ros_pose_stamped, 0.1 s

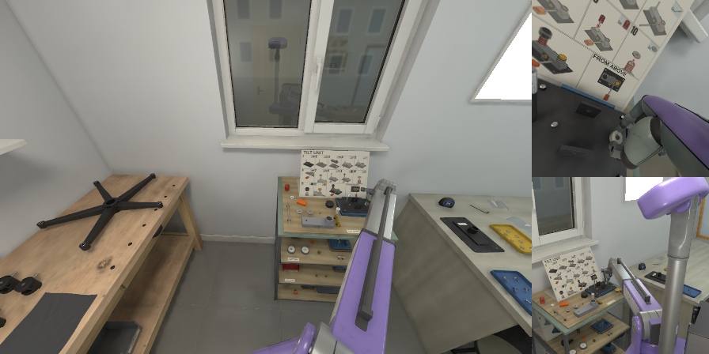R 643 -608 52, -3 2 -100, 80 -59 -4, 1, tips 15 31 122, 16 63 122, 7 33 70, -8 29 64, -17 31 57. Base. Camera 41 149 798, 79 -18 -59, -23 -97 0
pose: {position: {x: 0.6429, y: -0.6076, z: 0.0521}, orientation: {x: -0.892, y: -0.451, z: 0.009, w: 0.018}}
gripper: {position: 0.0012}
thumb: {thumb_x: 0.0151, thumb_y: 0.0314, thumb_z: 0.1221}
index: {index_x: 0.0164, index_y: 0.0628, index_z: 0.1223}
middle: {middle_x: 0.0071, middle_y: 0.0325, middle_z: 0.0699}
ring: {ring_x: -0.0076, ring_y: 0.0290, ring_z: 0.0645}
little: {little_x: -0.0168, little_y: 0.0310, little_z: 0.0567}
base: {forward: 0.0000, left: 0.0000, turn_left: 0.000}

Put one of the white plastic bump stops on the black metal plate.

pose: {position: {x: 0.6427, y: -0.6070, z: 0.0450}, orientation: {x: -0.892, y: -0.451, z: 0.009, w: 0.018}}
gripper: {position: 0.0000}
thumb: {thumb_x: 0.0162, thumb_y: 0.0431, thumb_z: 0.1186}
index: {index_x: 0.0176, index_y: 0.0509, index_z: 0.1193}
ring: {ring_x: -0.0078, ring_y: 0.0292, ring_z: 0.0633}
little: {little_x: -0.0167, little_y: 0.0306, little_z: 0.0578}
base: {forward: 0.0000, left: 0.0001, turn_left: 0.000}
